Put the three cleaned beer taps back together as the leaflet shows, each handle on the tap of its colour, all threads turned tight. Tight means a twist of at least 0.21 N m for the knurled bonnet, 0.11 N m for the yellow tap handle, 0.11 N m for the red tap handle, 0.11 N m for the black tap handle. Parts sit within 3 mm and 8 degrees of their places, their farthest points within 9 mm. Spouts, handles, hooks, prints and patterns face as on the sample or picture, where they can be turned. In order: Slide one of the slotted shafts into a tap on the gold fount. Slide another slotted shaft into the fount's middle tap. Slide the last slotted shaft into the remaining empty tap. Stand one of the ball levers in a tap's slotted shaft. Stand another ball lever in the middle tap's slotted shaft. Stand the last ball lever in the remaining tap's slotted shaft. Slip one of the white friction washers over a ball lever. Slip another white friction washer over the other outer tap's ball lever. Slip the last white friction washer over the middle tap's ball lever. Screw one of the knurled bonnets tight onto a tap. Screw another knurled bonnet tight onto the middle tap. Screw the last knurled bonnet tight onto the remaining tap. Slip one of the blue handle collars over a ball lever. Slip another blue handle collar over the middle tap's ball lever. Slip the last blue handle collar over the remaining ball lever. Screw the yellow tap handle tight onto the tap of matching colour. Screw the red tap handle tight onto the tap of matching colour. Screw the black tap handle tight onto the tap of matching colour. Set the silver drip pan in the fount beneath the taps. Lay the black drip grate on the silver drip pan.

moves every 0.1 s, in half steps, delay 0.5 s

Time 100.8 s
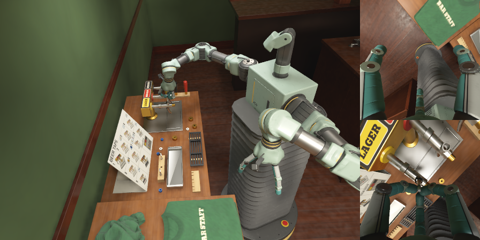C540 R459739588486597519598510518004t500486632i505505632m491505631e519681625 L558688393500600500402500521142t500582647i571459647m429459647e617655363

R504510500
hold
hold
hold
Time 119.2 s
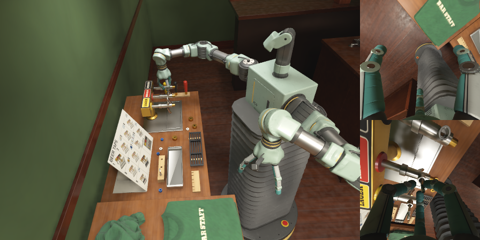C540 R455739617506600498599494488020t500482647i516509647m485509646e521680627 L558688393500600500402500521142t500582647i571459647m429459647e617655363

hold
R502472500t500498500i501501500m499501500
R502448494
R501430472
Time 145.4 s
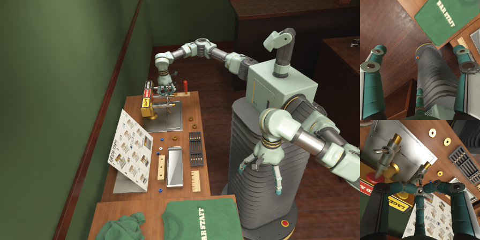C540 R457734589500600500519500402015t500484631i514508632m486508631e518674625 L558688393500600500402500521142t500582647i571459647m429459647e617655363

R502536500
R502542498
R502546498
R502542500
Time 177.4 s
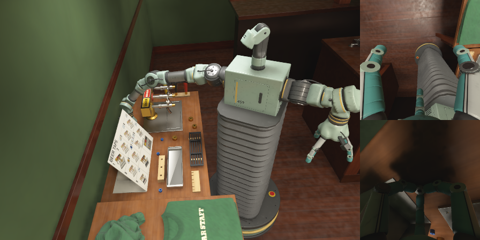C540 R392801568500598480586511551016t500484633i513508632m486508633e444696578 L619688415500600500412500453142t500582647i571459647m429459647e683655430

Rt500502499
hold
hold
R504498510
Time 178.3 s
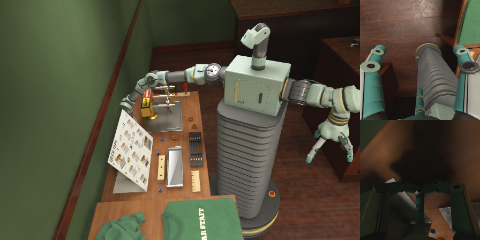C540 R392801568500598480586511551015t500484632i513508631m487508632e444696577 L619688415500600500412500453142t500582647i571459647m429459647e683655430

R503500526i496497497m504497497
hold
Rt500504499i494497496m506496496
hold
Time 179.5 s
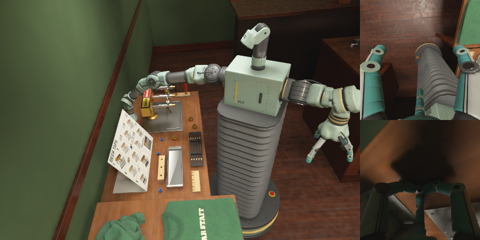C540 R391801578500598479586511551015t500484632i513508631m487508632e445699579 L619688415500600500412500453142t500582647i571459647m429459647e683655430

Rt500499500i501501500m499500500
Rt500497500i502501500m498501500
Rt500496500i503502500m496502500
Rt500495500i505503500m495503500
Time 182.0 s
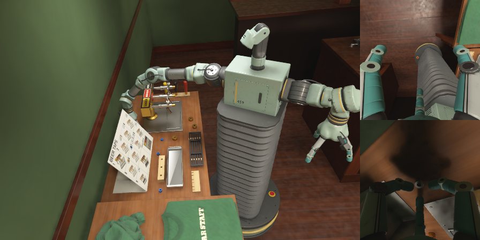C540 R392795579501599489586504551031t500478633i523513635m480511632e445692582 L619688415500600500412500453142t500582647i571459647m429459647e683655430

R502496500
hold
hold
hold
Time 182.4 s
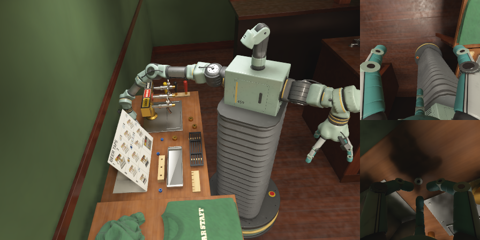C540 R392792579500600499586500552029t500478633i520511633m480511632e445688585 L619688415500600500412500453142t500582647i571459647m429459647e683655430

R502500500
R500514496
R498532494502500502500
R498542496
R500542496
R502534500
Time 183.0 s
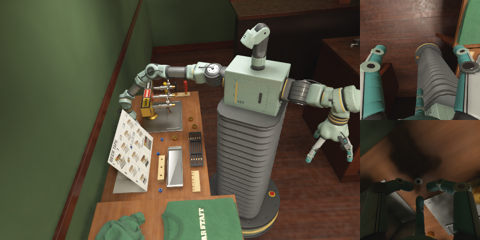C540 R392792579501600499585500552029t500478633i520511633m480511632e445688584 L619688415500600500412500453142t500582647i571459647m429459647e683655430

R502524500
R502514500
hold
hold
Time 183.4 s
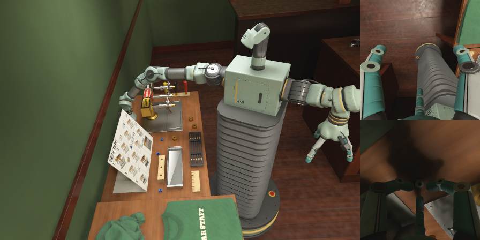C540 R391796578500600500585500552029t500478633i520511633m480511632e444691581 L619688415500600500412500453142t500582647i571459647m429459647e683655430

Rt500503500i497498500m503499500
Rt500504500i496498500m504498500
Rt500504500i496498500
Rt500504500i496498500m504498500
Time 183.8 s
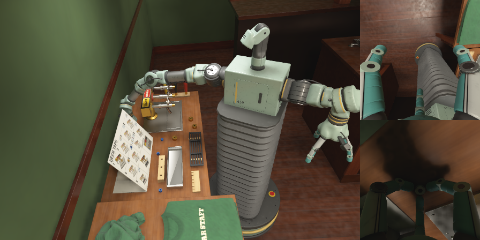C540 R391801578500600500585500552029t500478633i519511633m480511632e444695577 L619688415500600500412500453142t500582647i571459647m429459647e683655430

Ri496498501m504498501
Rt500503501i496498501
Rt500499500i499499500m501500500
Rt500501498i497498497m503498497
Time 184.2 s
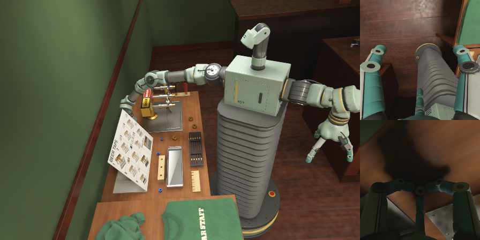C540 R391801578500600500586500552024t500480632i517510632m482510632e444695577 L619688415500600500412500453142t500582647i571459647m429459647e683655430

Rt500504496i494496495m506497495
hold
Rt500505498m506497497
hold
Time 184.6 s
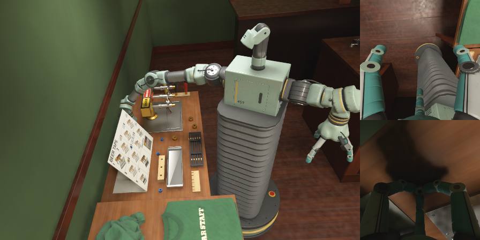C540 R391801578500600500586500552017t500483633i514508633m485508633e444695577 L619688415500600500412500453142t500582647i571459647m429459647e683655430

hold
R506472502
R510442500
R516402500
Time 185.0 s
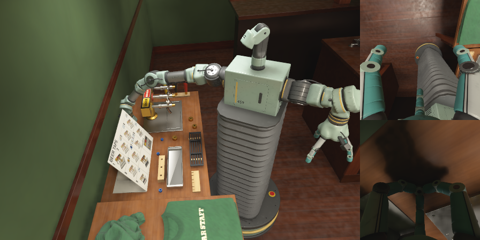C540 R391802578500600500585500552015t500484631i513508631m487508631e444695577 L619688415500600500412500453142t500582647i571459647m429459647e683655430

R526376495498502500500
R530360495e553436611 Le498502498
R530354495
R528348497m505496497
R526346495
R528348495
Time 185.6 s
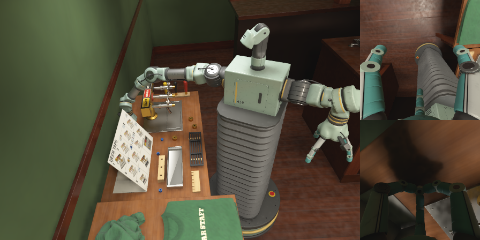C540 R393792577500600500585500552015t500484632i513507632m487508632e447686588 L619688415500600500412500453142t500582647i571459647m429459647e683655430

R530350495e541462547
R530350495e535466537
R530354493
R528366495
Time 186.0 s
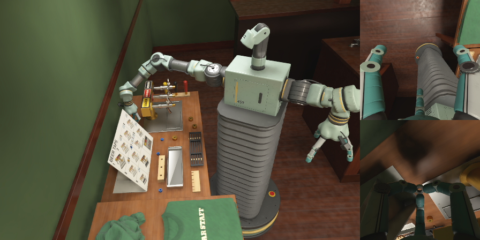C540 R397769576500600499586500551015t500484632i513507632m487508632e456677603 L619688415500600500412500453142t500582647i571459647m429459647e683656430

R526382495
R520408495
R516434496m505495496
R510460498
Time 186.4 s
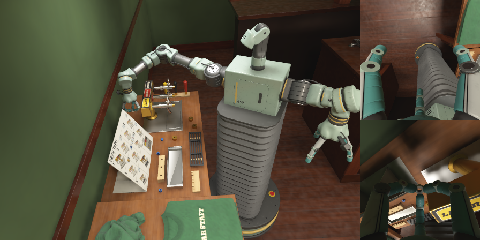C540 R401748575499600500586501551015t500484632i513507632m487508632e461672609 L619688415500600500412500453142t500582647i571459647m429459647e682656430

hold
hold
hold
hold
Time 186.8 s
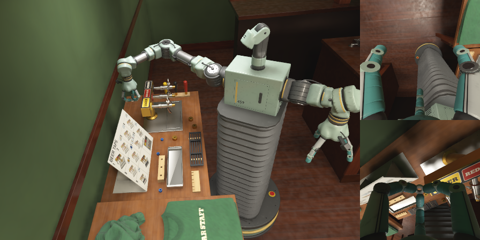C540 R405728574500600500586500551015t500484632i513507632m487508632e465666612 L619688415500600500412500453142t500582647i571459647m429459647e682656430

hold
hold
hold
R502500502
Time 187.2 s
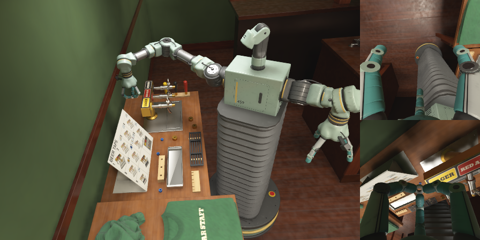C540 R406724574500600500586500552015t500484632i513507632m487507632e465664612 L619688415500600500412500453142t500582647i571459647m429459647e682656430

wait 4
R504496500 B500501497
B502504487
B504509472
B507514457
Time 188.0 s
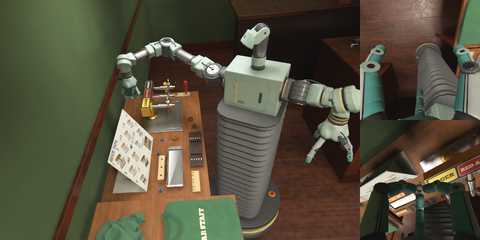C540 R406724574500600500586500552015t500484632i513507632m487507632e465664612 L619688415500600500412500453142t500582647i571459647m429459647e683656430

B509518445
B510521436
B511523430
B512524427
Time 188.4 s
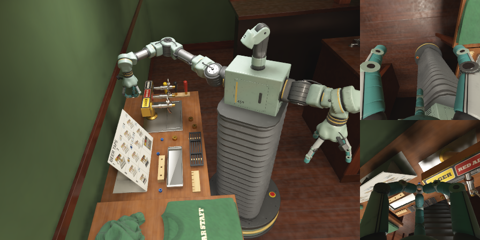C540 R407724578500600500587500549015t500484632i513507632m486507632e467664613 L617688414500600500411500455142t500582647i571459647m429459647e681656428

Ri496496498 B512524427
B511523430
B510520437
B508517447
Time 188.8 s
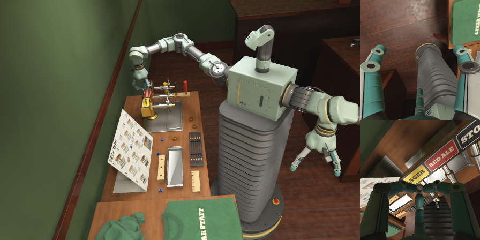C540 R426724602500600500595500531015t500484632i513507632m486507632e492664626 L599689399500600500404500473142t500582647i571459647m429459647e664656400

B506513460
B504509473
B502504488
hold
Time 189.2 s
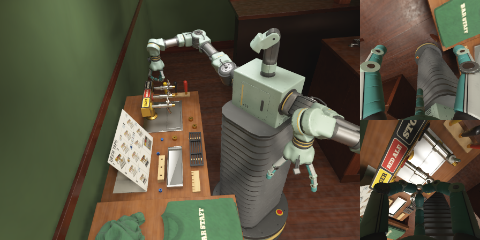C540 R447724621500600500599500513015t500484632i513507632m486506632e513664632 L579689390500600500400500492142t500582647i571459647m429459647e646656381

hold
R494510482 B500500499
R487522456
R480532433
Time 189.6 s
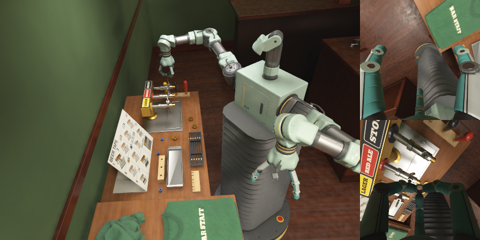C540 R461724630500600500600500502015t500484632i513507632m487506632e531664635 L567689387500600500400500503142t500582647i571459647m429459647e630656369

R480536425
R484536438
R491532456t500505497i495496496m505497496
R495520476
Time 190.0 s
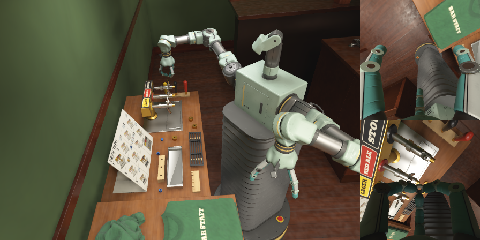C540 R460725630500600500600500502015t500484632i513507632m487506632e531664635 L567688388500600500400500503142t500582647i571459647m429459647e630656369

hold
hold
hold
hold
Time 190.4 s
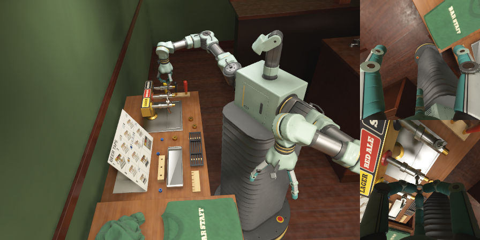C540 R457731619500600500600500502015t500484632i513507632m487506632e526667634 L567689387500600500400500503142t500582647i571459647m429459647e629656369

hold
hold
R504500500
R506504500
R506508498
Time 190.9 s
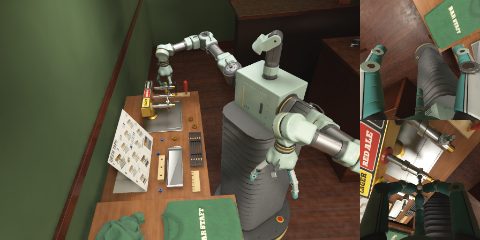C540 R456733617500600500600500502015t500484632i513507632m487506632e525668634 L567688387500600500400500503142t500582647i571459647m429459647e630656369

R506510498
R506510498
R506510498
R504510498
R502508500
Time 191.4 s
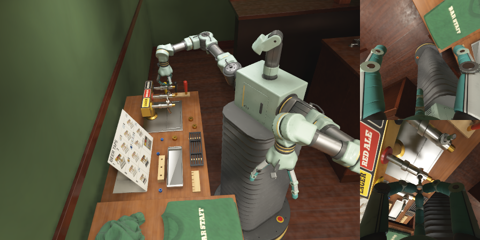C540 R457734617500600500600500502015t500484632i513507632m487506632e525668634 L567688387500600500400500503142t500582647i571459647m429459647e630656369

R502508500
R502508500
R502508500
hold
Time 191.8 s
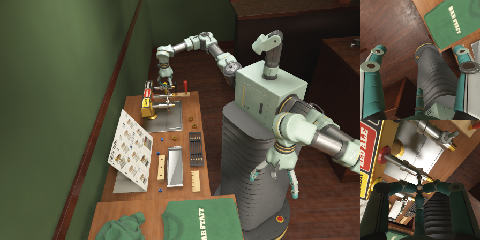C540 R457736617500600500600500502015t500484632i513507632m487506632e525668634 L567688387500600500400500503142t500582647i571459647m429459647e630656369

hold
hold
R504512498
R504526498
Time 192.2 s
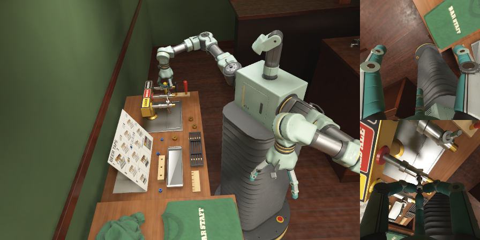C540 R457738617500600500600500502015t500484632i513507632m487506632e525669634 L567688387500600500400500503142t500582647i571459647m429459647e629656369

R504540498m505498497
R502542500
R502538500
R502528500
R504516500e496514500
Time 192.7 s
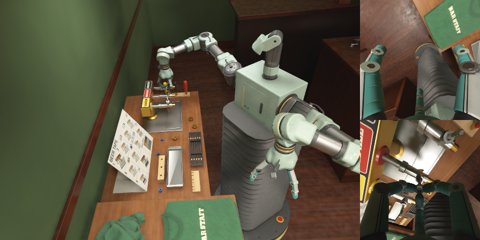C540 R457739617500600500600500502015t500484632i513507632m487506632e525669634 L567688387500600500400500503142t500582647i571459647m429459647e629656369

Re498508500
hold
hold
hold
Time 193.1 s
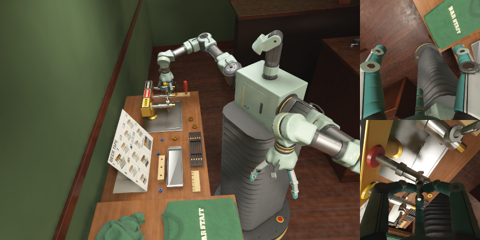C540 R457746617500600500600500502015t500484632i513507632m487507632e524670633 L567688387500600500400500503142t500582647i571459647m429459647e630656369

Rt500502499i497498498m502499499
Rt500500501i499500500m501500500
Rt500498500i501501500m499501500
Rt500497500i503502500m497502500
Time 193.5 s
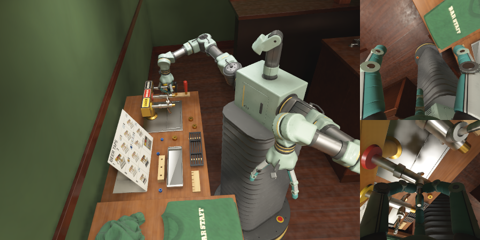C540 R457748617500600500600500502015t500484632i513507632m487507632e523671633 L567688387500600500400500503142t500582647i571459647m429459647e630656369

Rt500495500i504502500m496502500
Rt500495500i505503500m495503500
Ri504503500
hold
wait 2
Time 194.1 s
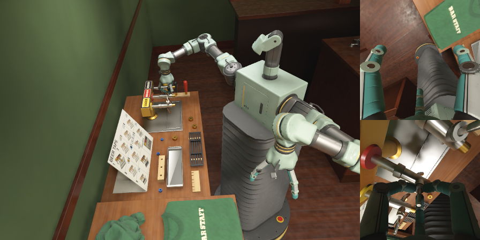C540 R457748617500600500600500502017t500482632i514507632m486507632e523671633 L567688387500600500400500503142t500582647i571459647m429459647e630656369

Rm499501500
hold
hold
R502474498
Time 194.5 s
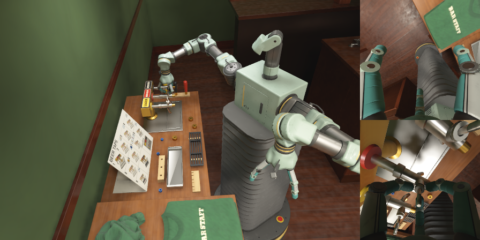C540 R457748617500600500600500502029t500477632i519511632m481511632e523671633 L567688387500600500400500503142t500582647i571459647m429459647e630656369

R502450498t500496500i504503500m496503500
R502426500t500493500i506504500m494504500
R506418496500498500500
R519420473500488500500
R534432443500474500500e516486504
R548456411500462500500e512496504
R551482391500454500500
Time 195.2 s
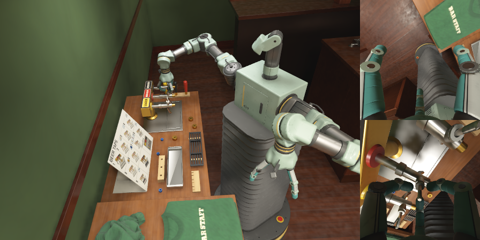C540 R457744616500600500600500502033t500475632i521512632m479512632e524671633 L567688387500600500400500503142t500582647i571459647m429459647e630656369

R547510379500452500500
R539532377500450500500
R529550379500450500500
R521564383500452498500
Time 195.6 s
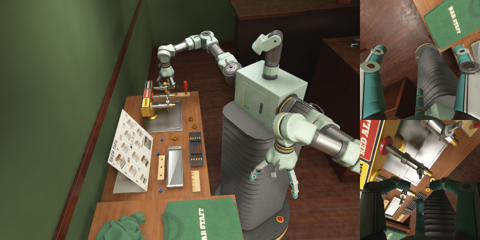C540 R461731609500600500599500514043t500470632i525515632m474515632e527667634 L567688387500600500400500503142t500582647i571459647m429459647e629656369

R513576390498452498500
R507586396498452500500
R499596404498450500500
R496602412500450500500
